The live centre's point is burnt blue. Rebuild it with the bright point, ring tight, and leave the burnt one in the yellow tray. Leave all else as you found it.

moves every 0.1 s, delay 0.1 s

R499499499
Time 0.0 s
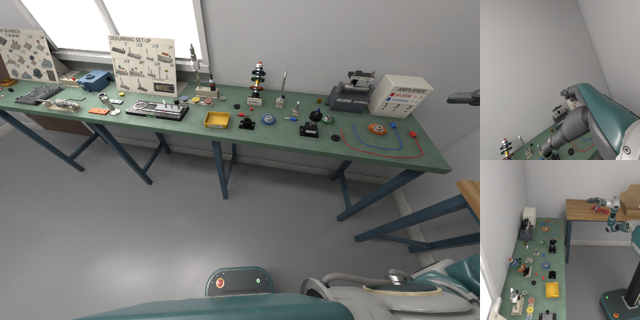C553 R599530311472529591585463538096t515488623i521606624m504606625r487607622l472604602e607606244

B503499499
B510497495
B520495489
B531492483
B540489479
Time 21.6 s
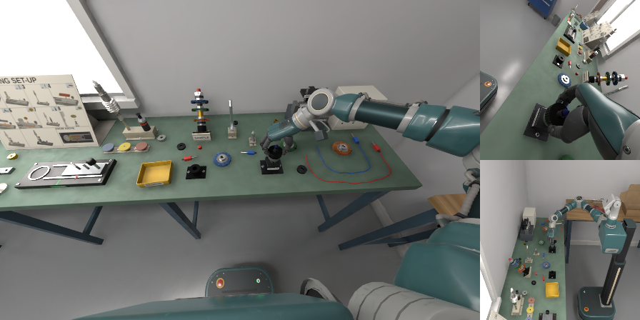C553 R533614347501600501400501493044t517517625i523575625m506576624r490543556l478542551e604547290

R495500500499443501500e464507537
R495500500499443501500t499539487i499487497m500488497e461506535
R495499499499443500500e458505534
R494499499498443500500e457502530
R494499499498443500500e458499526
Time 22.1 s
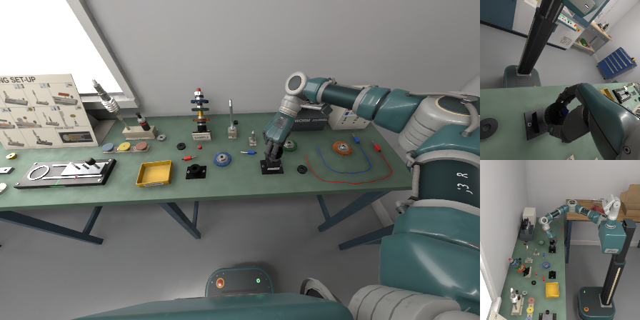C553 R533614346500600501452501412044t519518625i524577625m506577625r490543556l478542551e586549305

R494499499499443500500t496538487i498485497m500487497e463498520
R495499498499442500500e468497516
R495498498499447500500t497526493i499489498m500491498e476497511
R495498498499463500500t500506500i500497500m500497500e484496507
R495499497499481500500t501499500i499500500m500499500
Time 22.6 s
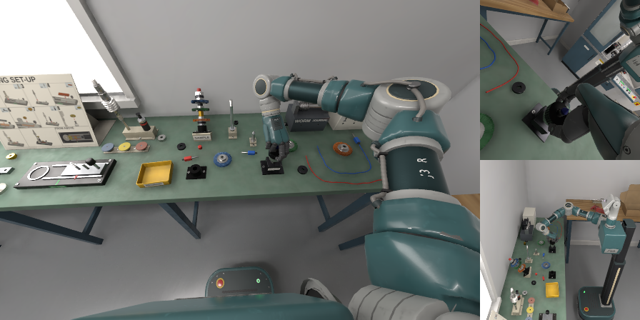C553 R533614346500600500539501408045t518519624i525578625m507579625r490543556l478542551e574546312

R496499497499498500500t501498500i499501500m499500500
R497499498500513500500t499498500i499501500m499501500
R498499499500533499500t499498500i500501500m500502500
R499500499501549500500t498492500i500506500m500506500r500499502l500499501e518507493
R499501499501556500500t497492500i499508500m500507500r500497503l501498505
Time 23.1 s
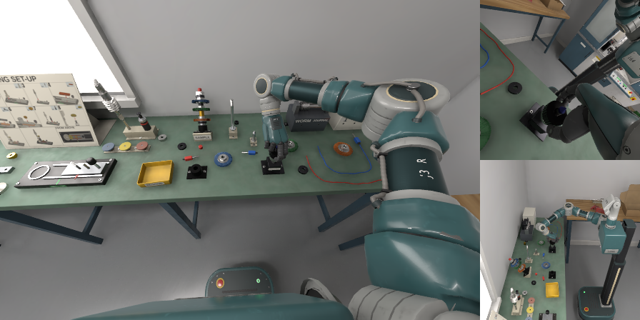C553 R533614346500600500504500400053t519513625i524582625m506581625r490543556l478542551e577548310

R499500498501557500500t497495500i499505500m500504500r500498506l500499504e532502483
R499500497500557500500t497499500i500499500m501500500r500499504l501498504
R499499498500557500500r500500503l500499504
R499500498501556500500m500499500r500500502l501499504e541500468
R499500498501556500500i500499500r500500502
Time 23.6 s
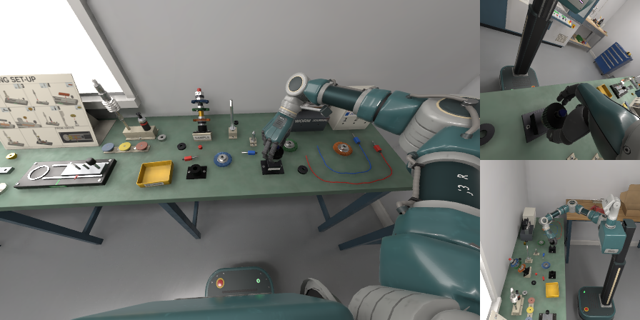C553 R533614346501600500418501443061t516509625i524585625m507585625r490540562l478539558e595549299

R498500498501557500500r500500502e536492464
R498500498501556500500r500500502l500500501
R498499498501550500500r500500502
R499499499502545500500e515482477
R499500499502540500500
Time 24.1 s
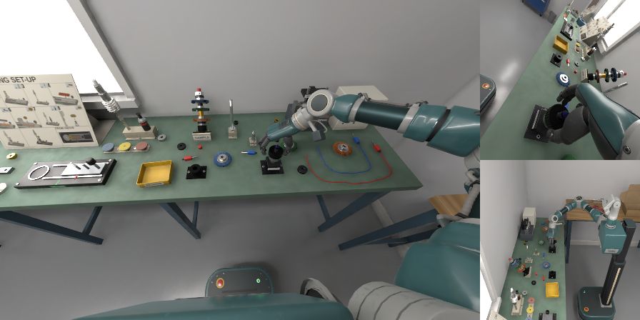C553 R533614346501600499405501531061t515509625i524585625m506585625r490540565l479539559e608543284

R499499499501536500500
R499500498500533500500
R499499498501532500500e503498495
R498500498501533500500e505514497
R499500499501535499500e504523501
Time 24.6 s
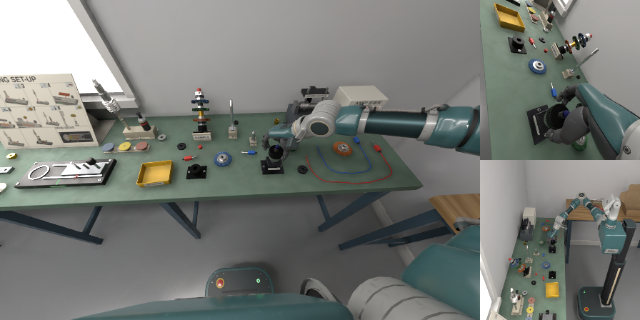C553 R533614346500600499438500579061t515509625i524585625m506585625r490540566l479539559e611540280

R499499500501537499500e500521506
R499498501501542500500
R498498500501548500500
R498499500501552499500
R499499500501555499500e465497538
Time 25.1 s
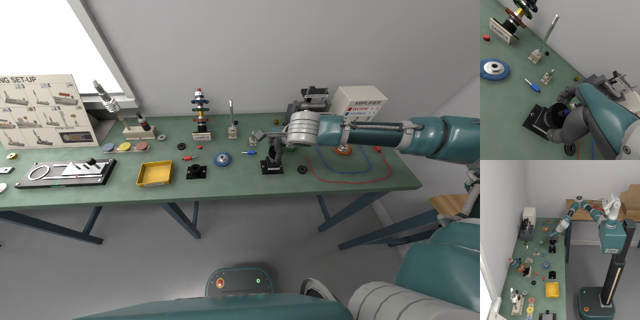C553 R533614346499600500511500599061t515509625i524585625m506585625r490540566l479539559e605546290

R499499500501556499500
R500499499501557498500e459501536
R499500498500557498500e459503532
R499499498499557499500e457489527
R499499499499557499500t500504500i500495500m500495500e456476522
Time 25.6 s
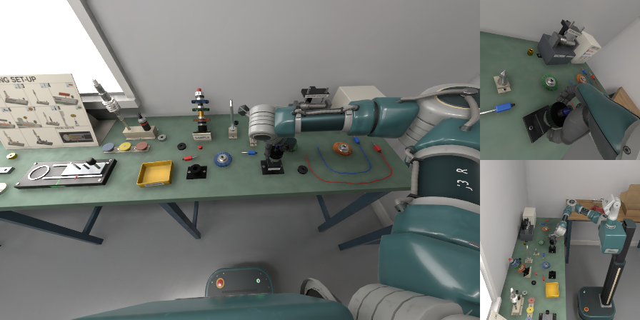C553 R533614346499600500590501544061t515509625i524585625m506585625r490540566l479539559e584544306

R500498499500557499500e459471516
R499498499500543499500t500504500i500495500m500495500
R499498499500521499500t500504500i499500500m500500499
Rm500501500
Rt499504500
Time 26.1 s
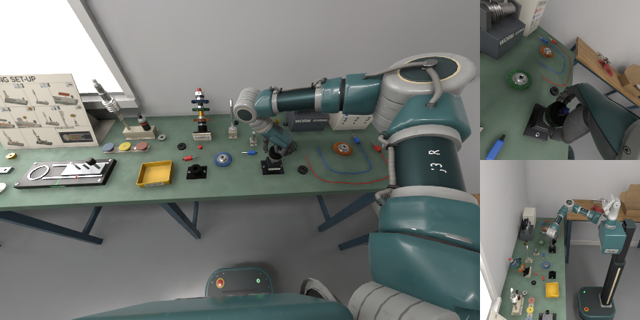C553 R533614346500600500599500487052t516514625i523581625m506582625r490540566l479539559e573538311

Rt499504500
R499499499500495500500t500504500e500496499
R499500499499476501500t500504500e507492495
R500500499499456501500t500506499i500496500m500496499
R500500498499446500500t501520496i500489499m500489498r500500498l500501498e525489485
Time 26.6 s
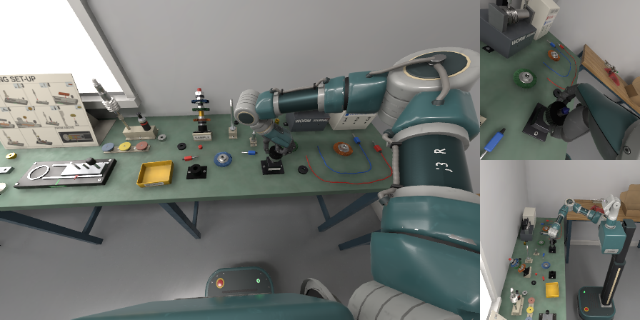C553 R533614346499600500598501519048t515519625i523581625m506582626r490540566l479539559e577535309

R500499498500444500500t502532490i499483497m500483495r500500497l501500497
R499499499500444500500t502535488i499483497m500483495l501500497e536493476
R500499499500443500500t502537487i498482497m500481495r500500497l501501497
R499500499499443501500r500500497l501500498e547509465
R499500500499444501500l500500498
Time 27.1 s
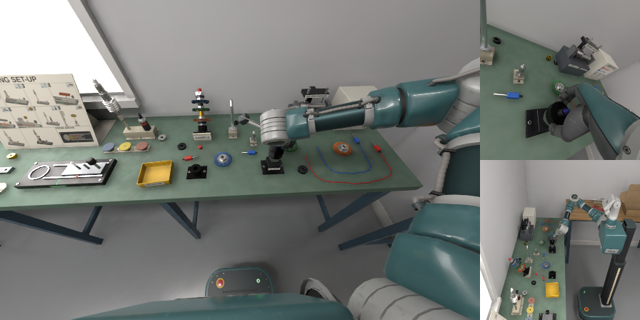C553 R533614346500600499537501593043t516520624i523578625m506579625r490540561l479540555e596533296

R499500500500445501500r500500497l500500498
R499501500500446501500
R498501500499453501500r500501497l500501498
R498501500499461501500
R498501500499466501500e505495491
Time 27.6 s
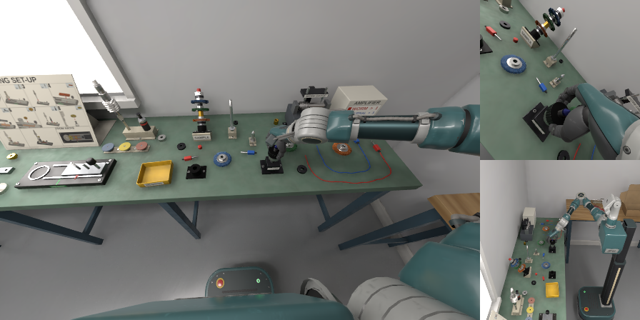C553 R533613346501600500453501588043t515519625i523577625m506578625r491541557l479540552e608537282

R498501500499468501500m500483496r499501499l500501499e504501495
R497501500500469501500e504513498
R497501500499469501500e505524500
R496501500499468501500i499486497m500485496r500501499l500501499e503531504
R495501500499463501500e498535510
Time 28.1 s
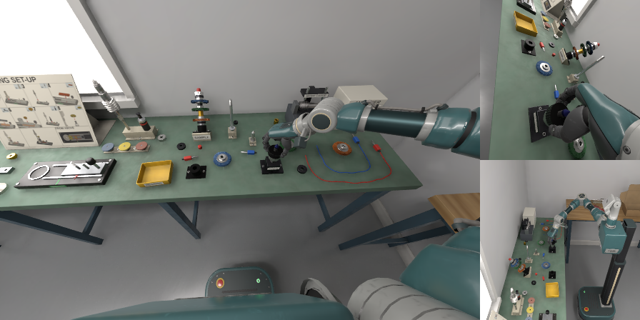C553 R533613346501600500414501551043t515517625i523575625m506577625r490542556l478542551e610544282

R495500500499458501500e493535515
R495500500499453501500e485527522
R495500500499448501500e476516530
R495500500499444501500e469508535
R495499500498443501500t499540487m500487497r500501500e463505537
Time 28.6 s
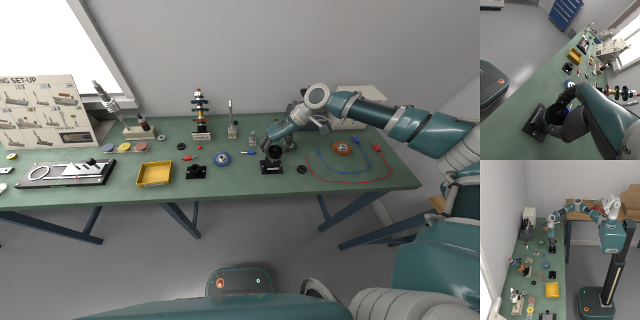C553 R533614346501600501405501469043t518517625i524575625m506576624r490542556l478542551e602554293

R495499500498443501500e459503537
R494499500498443501500e457499534
R494499499499443500500e457497531
R494499499499442500500e460496525
R494498499499442500500
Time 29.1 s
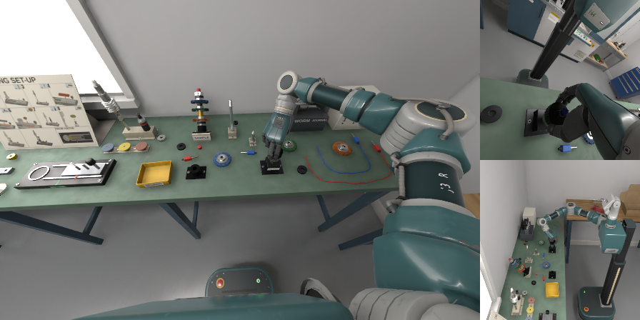C553 R533614346500600501475501403043t519518625i524576625m507577625r490543556l478542551e582553308

R494498499498443500500t496539486e466483516
R495498498498451500500t497522495i499491499m500491498e474479511
R495498498499466500500t500501500i500498500m500498500e484485506
R495498497499484500500t500498500i500499500m500499500
R496499497500500499500t499497500i499500500m500500499
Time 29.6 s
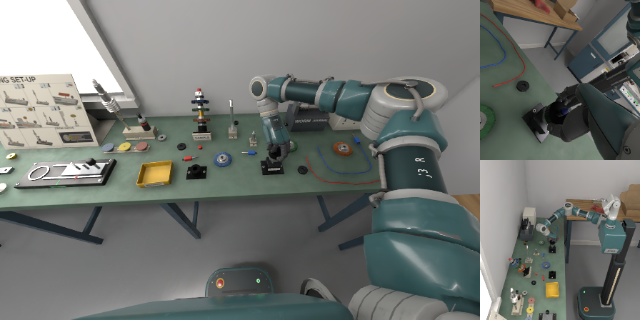C553 R533614346500600500544500410047t520517625i525579626m507579626r490543556l478542551e573547312

R497499498500518499500t498497500i499500500m500501500
R498500499500538500500t499498500i499501500m500502500e511507496
R499500499501551500500t498491499i499506499m500507500r500499502l500499501
R500500499501556500500t498492500i499508500m499506500r500499504l501498505e528504486
R500500498500557500500t497495500i500505500m499503500r500499504l500498504
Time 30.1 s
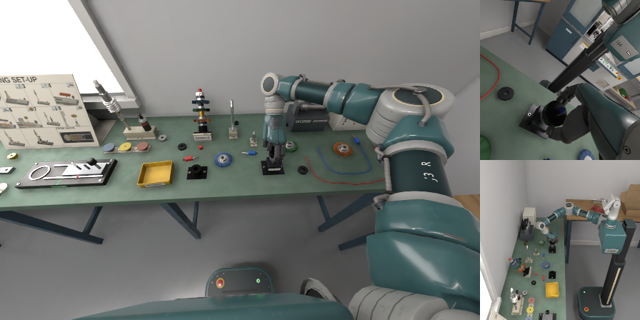C553 R533614346500600500481501402061t518509624i524585625m507585625r490542558l478541552e581549309

R499499498500557500500t498500500i500500501r500498506l501498504
R498500498501557500500i500497500m500499500l500499504e540500472
R498500498501557500500t499501500r500499505l501499504
R499499498501557500500r500500502l500500503e539496465
R499500498501557500500r500500502
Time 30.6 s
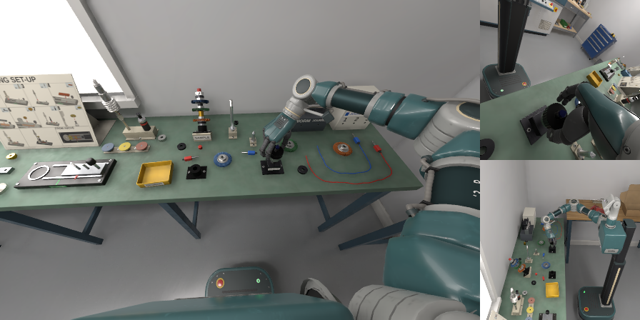C553 R533614346501600500407501463061t515509625i524584626m506585625r490540565l479539559e600548295

R499499498501555501500e529491467
R498500498501549501500
R498500499501543500500e514483479
R499500499501539500500
R499499499501535500500e504480489
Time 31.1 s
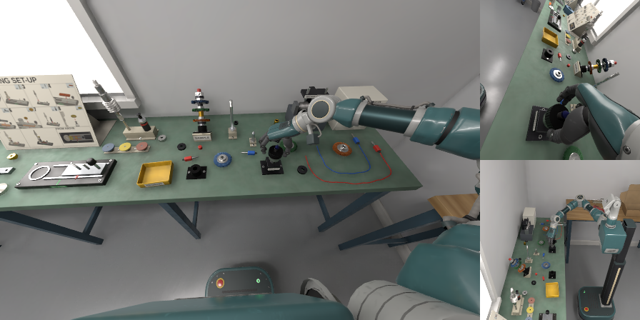C553 R533614346500600500411501545061t515509625i524584626m506585625r490540566l478539559e610542282

R499499498501532500500e502488493
R498499498500532499500e504501495
R499500498500534499500e504515498
R499500500501536500500e503520501
R499499500502537500500e499519506
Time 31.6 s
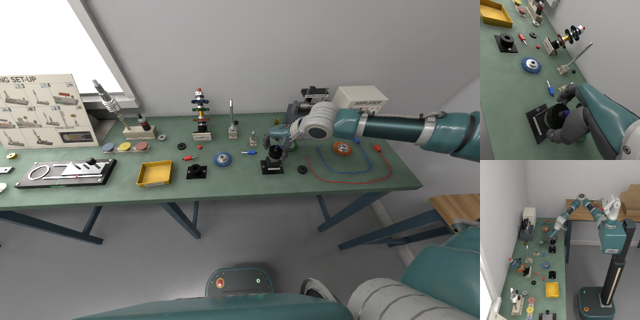C553 R533614346500600499450501587061t515509625i524584626m506585625r490540566l478539559e611543281

R499498500501542500500
R498499500501548499500
R498499500501553499500
R498499500501555499500e466498538
R499499500501556499500
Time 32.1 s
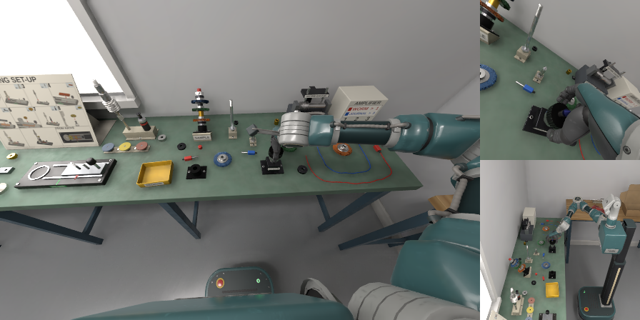C553 R533614346499600500532500595061t515509625i524584626m506585625r490540566l478539559e601546294

R500499499500557498500e458500536
R500500498500557499500e459502531
R499499499500557499500i500499500m500499500e458487526
R499499499500557499500t500504500i500495500m500495500e454472522
R500498499500556498500e458469516
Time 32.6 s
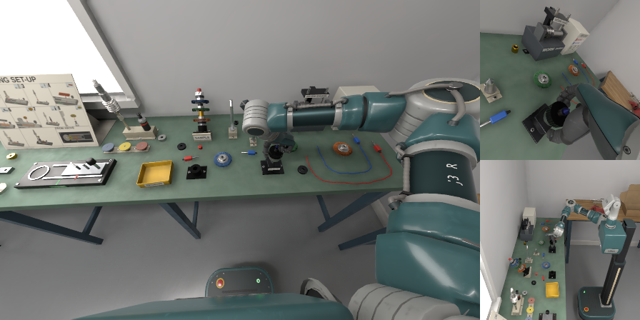C553 R533614346499600501597501524059t515509625i524583626m506583625r490540566l478539559e580541308

R500497499500541499500t500504500i500495500m500495500e472480509
R499498499499520500500t500504500i500501500m500501500
R499499498t500504500i500501500
Rt500504500
Rt500504500
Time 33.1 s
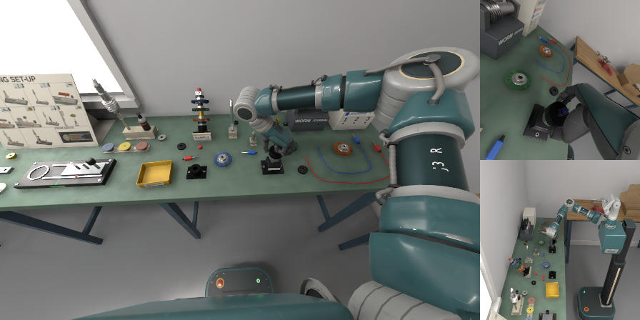C553 R533613346500600500599500487051t515516625i524581626m506582626r490540566l478539559e573536311

R499500499500491500500t500504500
R499500499500472500500t500504500
R500499499500456500500t500503499i500498499m500497499e518489489
R500499498499450500500t500517496i499491499m500490498r500500498l501500498
R500499498499449500500t502530491i499484498m500484496r500500497e528490482
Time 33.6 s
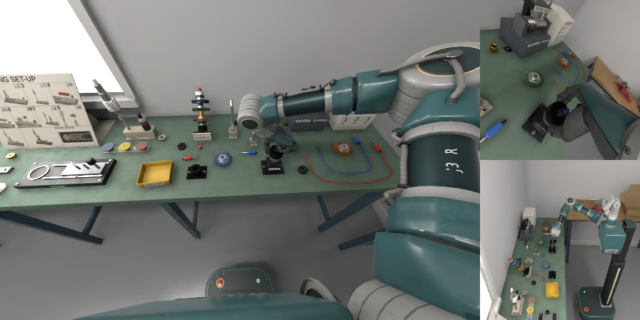C553 R533613346500600500593500538046t517519624i524580625m506581625r490540566l479539559e579533307

R500500499499449500500t502536488i499483497m499483495l501500497
R499500499500449500500m499484496r500500497
R499500499500449501500t501536488i498482497m500482496r500500497l501500497e543511470
R499500500499449501500i498483497
R499501500499449501500r500500497l500500498e543519464
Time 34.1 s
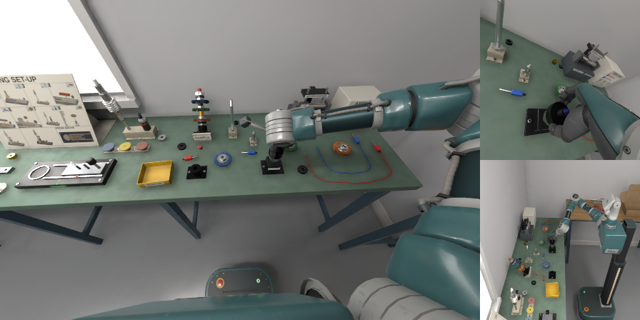C553 R533613346500600499527501596043t516520624i524577625m506579625r491540561l480539555e598534294

R498501500500450501500t502537487m500483496l500500498
R498501500500452501500t502537487r499500497
R498501500499455501500
R498502500499461501500r500501498l500501499
R498502500499465501500
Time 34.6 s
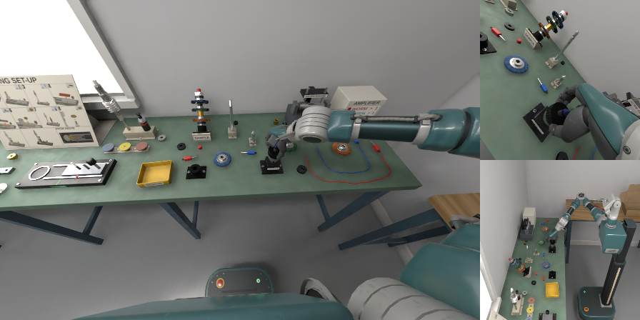C553 R533613346501600500449501586043t515519624i523576625m506578625r490540558l479539553e609538282

R497502500499469501500
R497501501500479501500i499485497m500485496r499501499l500501499
hold
hold
Ri499487498r500502499l500501499
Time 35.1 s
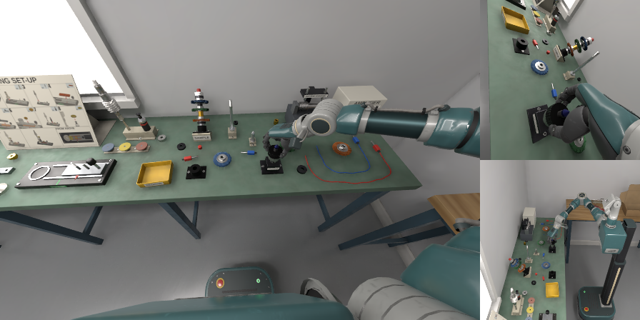C553 R533613346500600501426500567043t515518624i524575625m506577625r490541556l478541551e610539281

R497501500499499500500
R499501500499493500500
R500502500499485500500
R500501500499475501500e503522501
R499501500499468501500e502533504
R498501500499463501500e497534510
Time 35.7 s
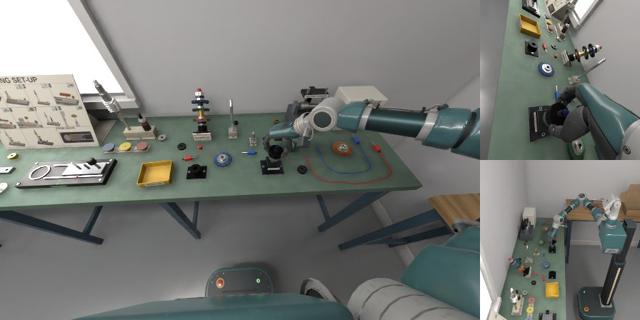C553 R534613346500600500411500547043t516518624i524576625m506577625r490543556l478542551e611546282

R498501500499456500500
R498501500499451500500
R497501500499448501500
R497500500499452501500e471507532
R497498499499470500500
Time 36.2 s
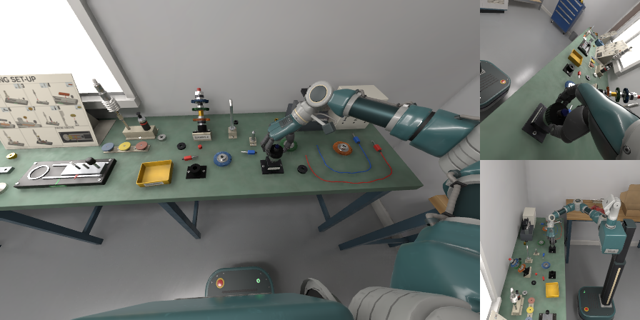C553 R534613346500600501405500469043t517518624i524576625m506578625r490543556l478542551e601553294

R497497499499488500500t501539487i498485497
hold
hold
hold
R497497499500493500500
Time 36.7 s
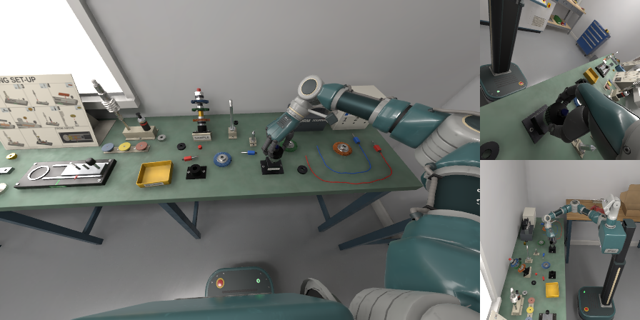C553 R534613346500600500412500452043t517519624i524576625m506578625r490543556l478542551e599554295

R498498499500483500500t500538487
R498498500500467500500e476501521
R498498500499454500500
R497497500499447500500e461498527
R497497499499449500500
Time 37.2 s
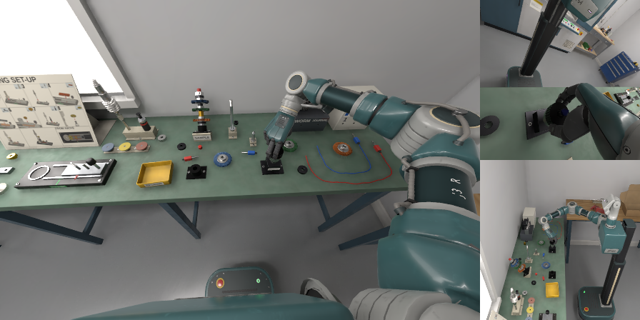C553 R535613346499600500455500411043t516519624i524577625m506579625r490543556l478542551e587554305

R498496498499467499500
R498496498499486499500
hold
Rt502534489i498486497m500485497
Rt502527493i498490498m501489498
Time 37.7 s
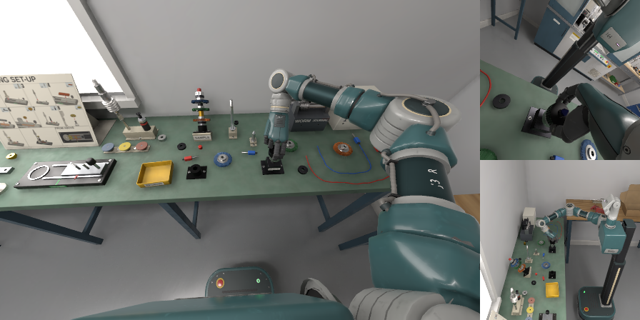C553 R535612346500600500484500401043t514520624i524577625m506579625r490543556l478542551e582553308

hold
R499497499t502530491i498487498m500486497
R499487499t503533489i498485497m500484496
R499476499t504536487i498483496m499482495e500486499
R498468498i498483497
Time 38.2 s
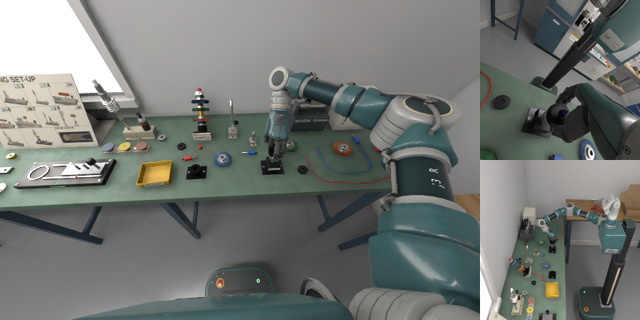C553 R535608346500600500484500401043t514521624i523576625m507580626r490543556l478542551e582551308

R496466498500502500500i498484497e499481499
R494475498500508500500m500480494e500481498
R492487498500514500500
R490496498500518500500t503533488i499487497m500474492
R488499498500520500500
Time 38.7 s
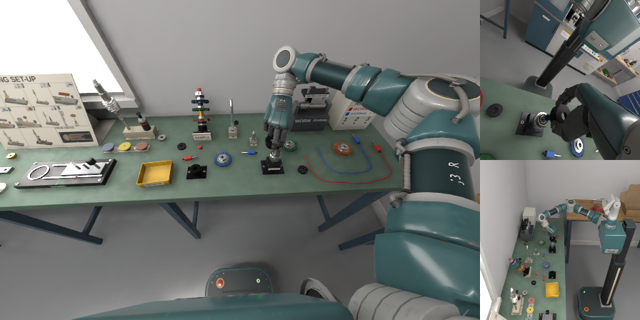C553 R532598346500600500467500405036t515525623i523571624m506581626r490543556l478542551e584544307

R488501497501521500500
R488501497501521500500
R488501497500520500500
R487501497500520500500
R487501498501520500500
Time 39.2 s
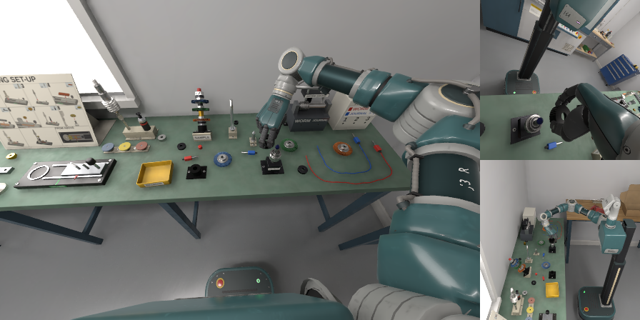C553 R526599345500600499436500423035t516525624i523570624m506580626r490543556l478542551e588545304

R487501497501520500500
R488501497500520501500
R488501497500520501500e510498492
R488501498501521500500
R487501497501521500500
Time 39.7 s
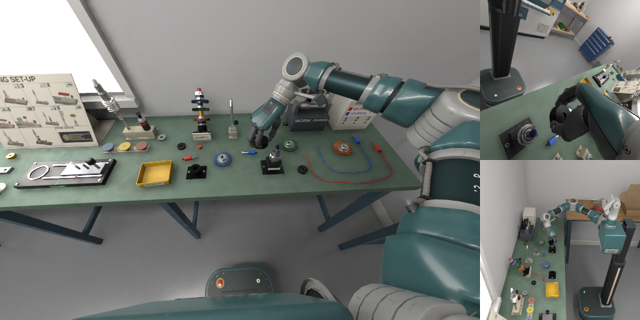C553 R520599344500600500413500451035t516525624i523570624m506580626r490543556l478542551e593544300

R487501497501520500500
R488501498501520500500
R488501498500520500500
R488501497500520500500e506494494
R488502497501520500500e506493494
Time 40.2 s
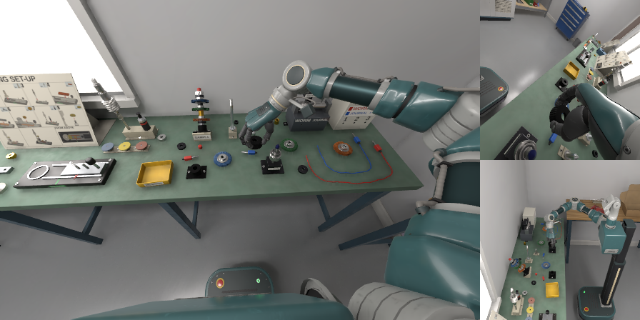C553 R514600344500600499401500486035t516525624i523570624m506580626r490543556l478542551e597543297

R488501497501520500500e505491494
R489502498501521500500
R490503498501521500500
R490503498501520500500
R491504498500520500500t501534487m500476492
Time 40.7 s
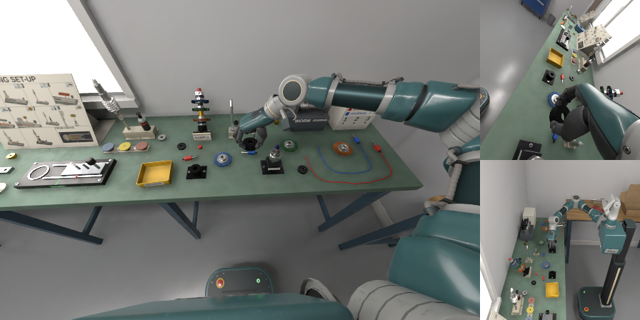C553 R509602343500600500402500522035t516525624i523570624m506580626r490543556l478542551e598538295

R492504498500521500500
R492508498501520500500e495484500
R491524498501517500500e488489507
R489542498500514500500e484501514
R492552498500512500500e487520516
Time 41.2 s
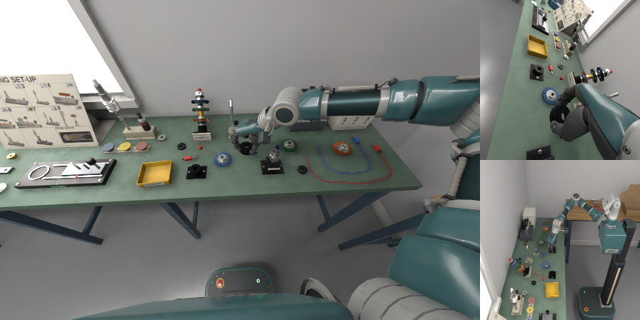C553 R504612343500600500414500551035t515525624i523570624m506580626r490543556l478542551e594534298

R496550498501510500500e495531512
R500542498501508500500e498530508
R500533498501505500500t501526492i499491498m500481495
R499525499t500509498i500497499m500493499
R499519499t500499500i500501500m500501500
